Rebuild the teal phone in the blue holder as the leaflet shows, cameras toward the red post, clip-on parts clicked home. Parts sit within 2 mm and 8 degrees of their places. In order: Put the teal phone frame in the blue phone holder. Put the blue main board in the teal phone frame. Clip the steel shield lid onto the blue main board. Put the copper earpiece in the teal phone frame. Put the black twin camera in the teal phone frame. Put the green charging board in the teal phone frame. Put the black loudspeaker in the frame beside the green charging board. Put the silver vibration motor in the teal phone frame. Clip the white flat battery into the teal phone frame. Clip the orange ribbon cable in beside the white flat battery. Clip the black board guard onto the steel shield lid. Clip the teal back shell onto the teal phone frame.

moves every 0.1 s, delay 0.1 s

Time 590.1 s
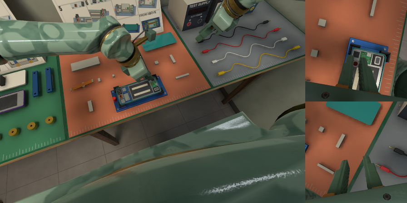C566 R545590357463590521548500587026e623530302 L502607326540591515537499407011e420536285

hold
L500501500
L499500500
hold
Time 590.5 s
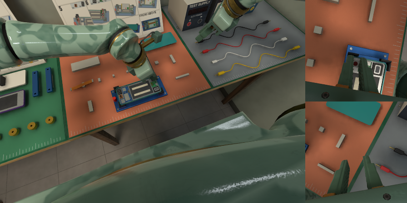C566 R545590357462590521548500588026e623530302 L503609327540591515536500407011e421537286

hold
L500501500
L499503500
L499504499
L499504499
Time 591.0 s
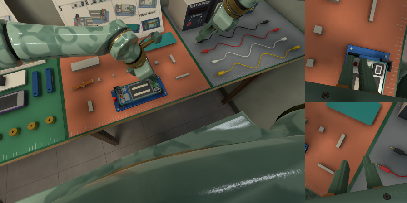C566 R545590357462590521548500587026e623530302 L503610327539591515536500407011e421538286

L500504499
L500499499
hold
hold
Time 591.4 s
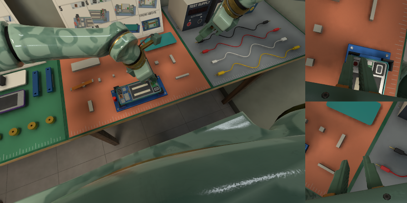C566 R545590357462590521548500587026e623530302 L503610327539591515536500407011e421538285

hold
hold
L500500500
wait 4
L500499499
hold
hold
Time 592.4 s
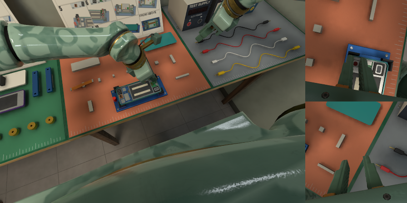C566 R545590357462590521548500587026e623530302 L503610327539591515536500407011e421538285

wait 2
L500499499500500500504
hold
R495499500500499500503 L500498500
R486498501500496500500 L500495500
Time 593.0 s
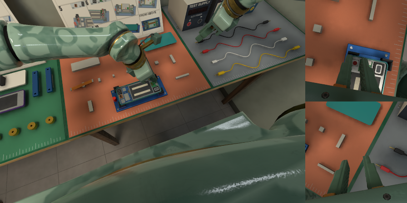C566 R545590357462590521548500588029e622530302 L503610327539591515536500407015e421538286

R474500503500492500506 L496491499
R462504505500487500500 L487490497500498500500
R455507505500482500506 L474489495500495500500
R454508505500481500500 L459488493500491500500
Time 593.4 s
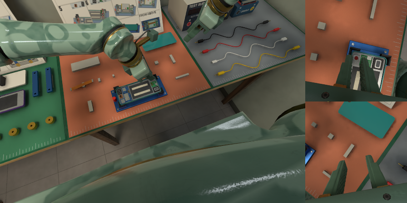C566 R530592359459590513531500595041e612529313 L497606325539591517540500408015e415535283

R454509505500481500506 L450487491500487500500
R455510505501481500500 L447488491500486500500
R455511505501481500506 L446489491500485500500
R455512505500481501500e455504522 L445490490500485500500
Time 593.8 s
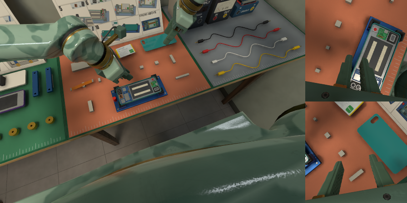C566 R510596362458591501502500600053e594530325 L475601322535590525558500419015e397530272

R456512505500481501506 L445491490500485500500
R456512505500481500500 L445492490499484501500
R455513505500481500506 L444492491499484501500
R453515506501482500500 L444491491500485500500e474492459
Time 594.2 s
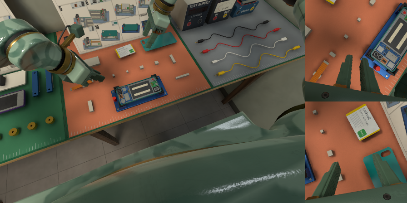C566 R490602364459590487473501596065e572534333 L451597318528590532575500434015e382527255

R456516506501484500500 L445492490500485500500
R462515505501487500500 L445492490499485500500
R472513504501492500500 L445493490499485501500
R483510503501496501500 L444494490500485501500
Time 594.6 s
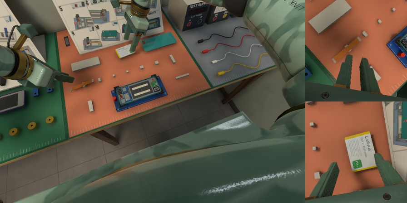C566 R473609366463590480455501589065e548541332 L426594313520591537588500453015e373526237

R493506501 L449496491500487500500
L456497493500490500500
L468499495500494501500
L480501496
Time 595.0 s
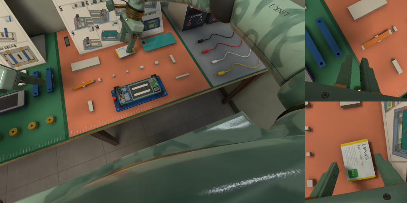C566 R471611366462590480454500589065e546542332 L407593310514590540594500467015e370528224

R500499500 L490502498
R500499500
hold
hold
L500499499
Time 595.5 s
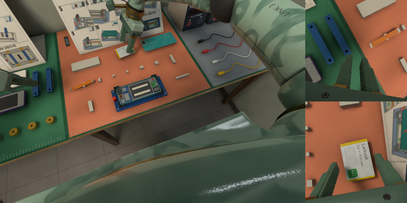C566 R471611367462590480454500589065e545542332 L404593310514591540594500467015e370528222

hold
R499501499
R497505498
R495507498
R495508497
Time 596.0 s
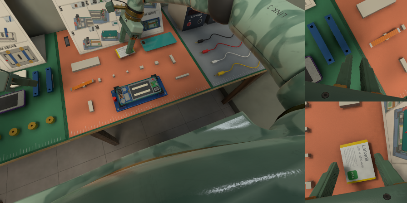C566 R470613366462590480454500589065e544543331 L404593309514591540594501467015e370528222

R496507497
R499506499
R500505500
R500504500
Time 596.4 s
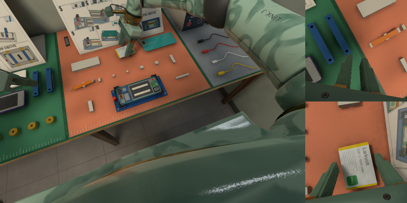C566 R469616366462590480454500589065e542545330 L404593309514591540594501467015e370528222

R500502499
R500501499
hold
hold
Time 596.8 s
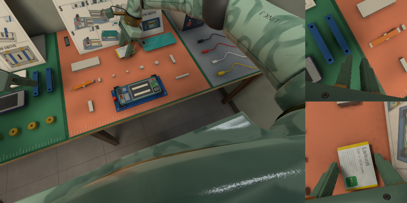C566 R469616366462590480454500589065e542546330 L404593309514591540594501467015e370528222

R500499500500500500488
hold
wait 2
R501499499500500500496
hold
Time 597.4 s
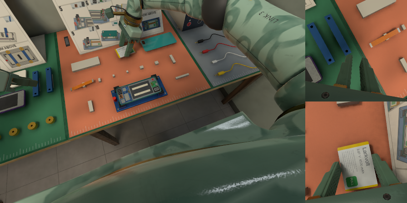C566 R469616366462590480454500589057e542546330 L404593309514591540594500467015e370528222

hold
hold
R500496500
R500492499
R502488494
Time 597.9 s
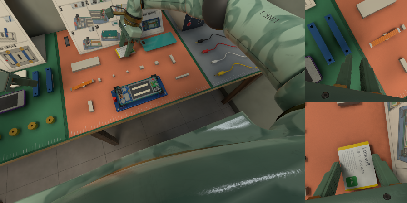C566 R469615366462590480454500589057e543545331 L404593309514591540594500467015e370528222

R506485487
R511483474500501500500
R516484460499503500500
R518486453499503500500
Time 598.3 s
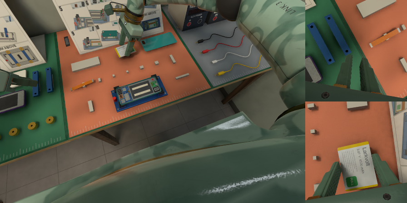C566 R472609357462590481455500589057e557539333 L404593309514591540594500467015e370528222

R519489451499502500500
R519493451499502500500
R519496451499503500500
R519499450499503499500
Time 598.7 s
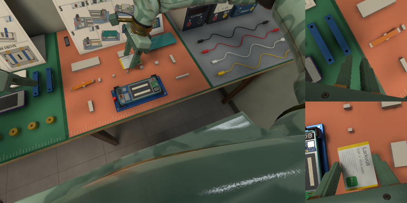C566 R481605336461590483459500591057e572534333 L404593309514591540594500467015e370528222

R519501451499502499500
R516505458499502500500
R513508467e509501498
R508509479500501500500 Le500496500
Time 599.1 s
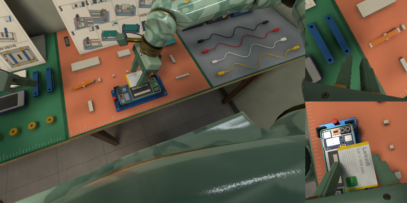C566 R488607317460590483463501593057e579534331 L404593309514591540594500467015e370528222

R504508489
R502505496
hold
R500500500
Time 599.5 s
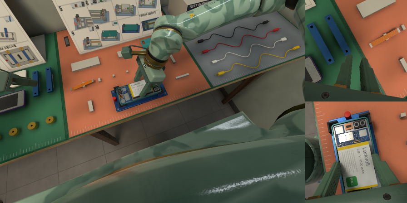C566 R490609313460590484463501593057e579534331 L404593309514591540594500467015e370527222

hold
hold
R500501500
R500503500
R501504500
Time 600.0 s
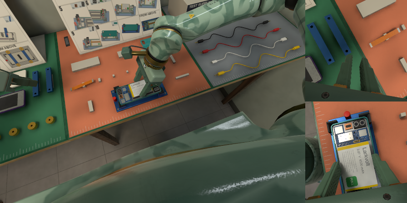C566 R490610313460590484464501593057e579535331 L404593309514591540594500467015e370527222

R501504500
R500504500
R500504500
R500499500
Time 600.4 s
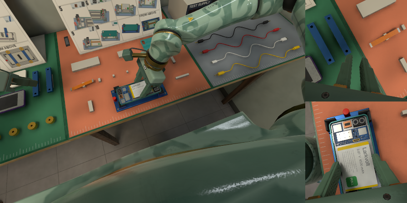C566 R490612313460590484463501593057e579536331 L404593309514591540594501467015e370527223

hold
hold
hold
hold
hold
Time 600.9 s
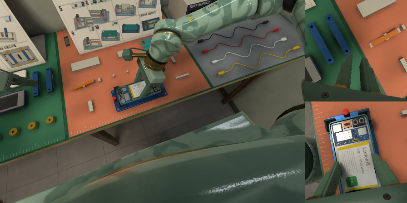C566 R490612313460590484463501593057e579536331 L404593309514591540594500467015e370527222

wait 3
R500499499501500500510
R500499499501500500505
R500500499500500500500
R500500500
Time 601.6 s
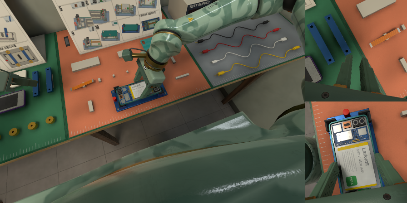C566 R490611313460590484463500593062e579536331 L404593309514591540594500467015e370527222

R500498500
R500495500
R501494500
hold
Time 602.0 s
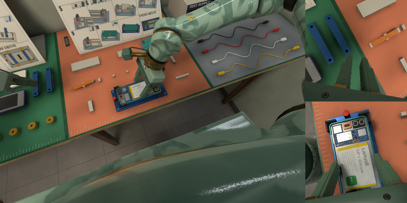C566 R490610313460590484463500593062e579535331 L404593309514591540594500467015e370527222

hold
R500500499
hold
R500499499500500500460
R500499499500500500460
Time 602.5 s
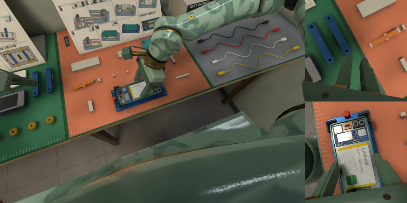C566 R490610313460590484463500593042e579535331 L404593309514591540594500467015e370527222

R499500498500500500460
R499500498500500500478
R500501499
R500503500
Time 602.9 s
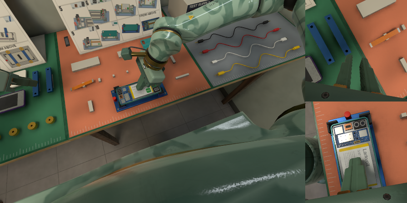C566 R490610313460590484464500593000e579535331 L404593309514591540594500467015e370527222

R500505500
R500505499
R500505499
R500506499
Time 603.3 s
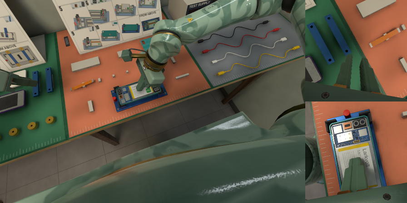C566 R489612313460590484463500593000e579536331 L404593310514591540594501467015e370527223

R500508499
R500510500
R500510499
hold
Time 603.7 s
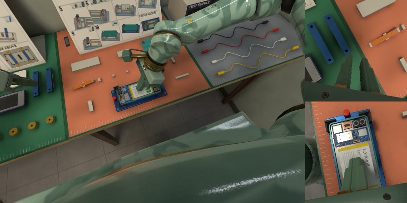C566 R489612313460590485463500593000e579537332 L404593310513590540594501467015e370527223

hold
R500507499 L504499503500497499511
R500503499 L510499505500494499529
R500500499 L515503508499489498500
R501495500 L519507509499485497518
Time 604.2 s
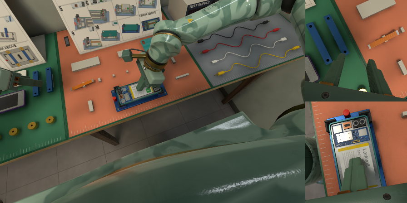C566 R490612313460590484464500593000e579536331 L407593311512590541596499473044e370527226

R504489503500501500500 L520510509499482497500
R508484508500504500500 L520511509500482497517
R515478517500509500500 L521513509500482497500
R520474524500514500500 L521514509500482496518
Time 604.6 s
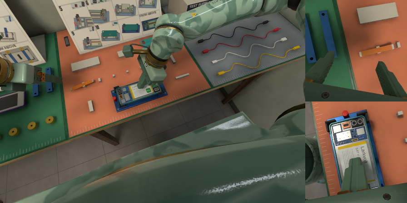C566 R492607315460590486468500595000e584533330 L416598315505591542600494500079e373529237

R523474526500516500500 L521515509501482496500
R522476525500516500510 L520516508501482497511
R522477525500516500500 L519517508501485497500e512509525
R522478526500517500515 L517516508501488498500e512509522
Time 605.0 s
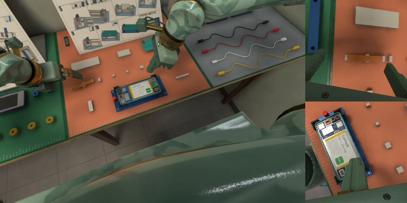C566 R502596327457590496491500600000e597528324 L425605319499590543596489526108e378534248

R522478526500517500500 L512513505500492499500
R522478526500516500522 L507510502
R522479525500516499500 L503506500
R523479526500517499507e514491489
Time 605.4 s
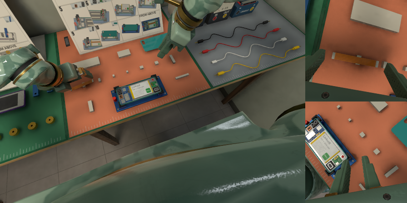C566 R511586339457590507516500599022e605525319 L429611321496590543593487535108e380537253

R524479527500517500500e512490489
R524480527500516500500e511494490
R522483524500514500500
R518487521501511499500
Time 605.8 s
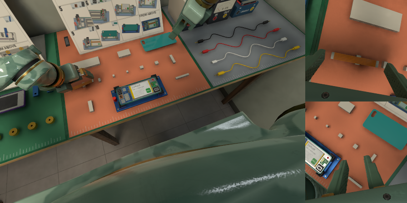C566 R521577351461590517540501592029e611522314 L429611321496590543593487535108e380537253

R513492515501507499500
R508497509
R504500504500501500500
hold
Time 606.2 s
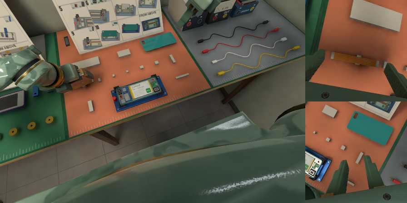C566 R526575357463591520548500588029e612522313 L429611321496590543593487535108e380537253

hold
hold
L500500500
L500502502
L500504503
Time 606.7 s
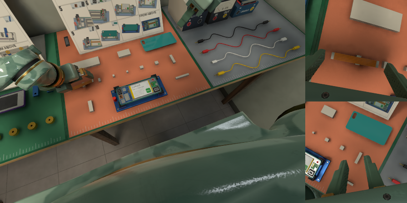C566 R526575357463591521548500587029e612522313 L429611322496590543593487535108e381538253

L500504503501499500500
L501504503
L501504503
L500504503
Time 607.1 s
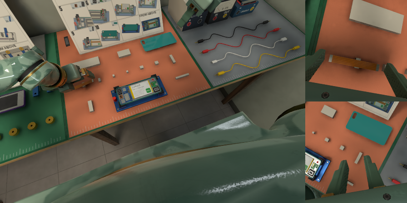C566 R526575357463591521548500588029e612522313 L429613323495590544592487536108e381539254

L500504502
L501504501
L500504500
L500504500
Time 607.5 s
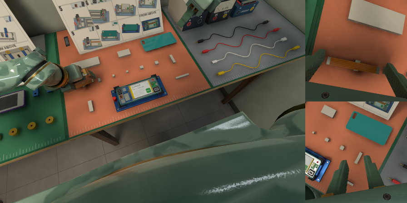C566 R526575357463591521548500588029e612522313 L429615324496590544593487536108e382540254

L500504500
L500504499
L500504499
L500499500
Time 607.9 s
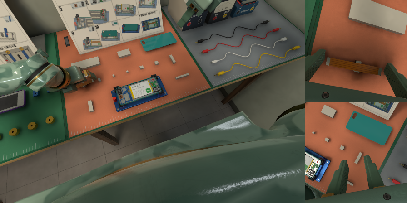C566 R526575357463591521548500588029e612522313 L429617324495590544593488536108e382541255

hold
hold
hold
hold
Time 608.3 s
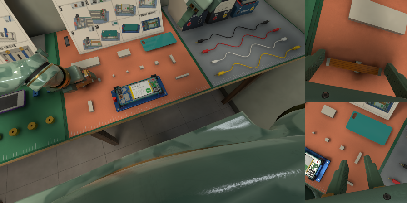C566 R526575357463591521548500588029e612522313 L429617324495590544592487536108e382541255

L500500499
hold
hold
L500500500500500500487
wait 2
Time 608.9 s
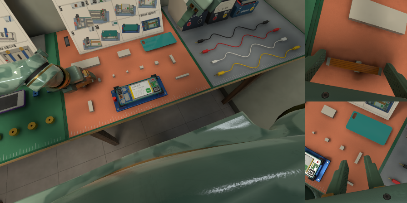C566 R526575357463591521548500588029e612522313 L429617324495590544592487536099e382541255

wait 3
L500496499
L501492499
L504487499
L509484499
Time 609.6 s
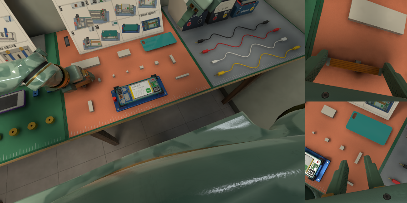C566 R526575357463591521548500588029e612522313 L430615324496590544592487536099e382540255

L522482498499500502500
L535483496499500503500
L543487495499500503500
L546491495499500504500e531491534
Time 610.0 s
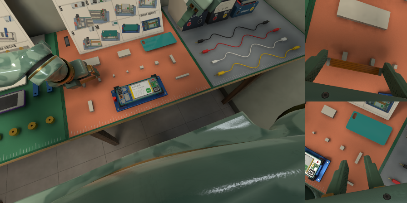C566 R526575357463591521548500588029e612522313 L441607323493590543593490536099e388536264

L546494495499500504500e536491535
L546496495499501504500
L547499495498501503500
L546500495499500503500
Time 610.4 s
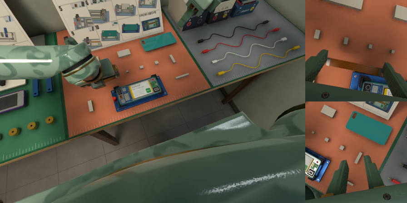C566 R526575357463591521548500587029e612522313 L461605321488590542593496536099e405533278

L547502495499500503500
L546503496499500503500e550492521
L539505496499500503500e546491516
L531505496500501502500
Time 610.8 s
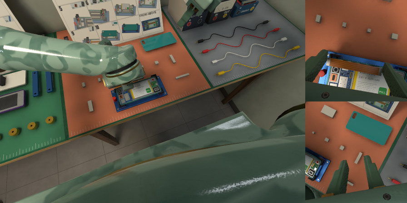C566 R526575357463591521548500588029e612522313 L481606320483590540593501536099e426531287

L520505497
L511505498
L505503499
hold
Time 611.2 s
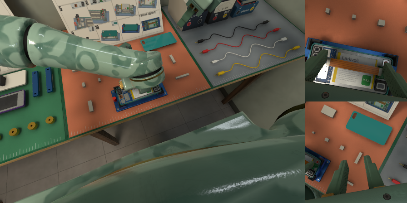C566 R526575357463591521548500588029e612522313 L489609319482590540593503535099e432533289

hold
hold
L500501500499500500500
L501503500498500500500
L501504500498500500500
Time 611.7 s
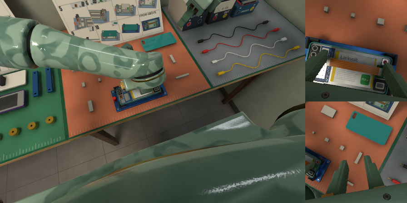C566 R526575357463591521548500588029e612522313 L489609319483590539594503535099e432534289

L500504500498500500500
L500503500
L500502499
L500501499
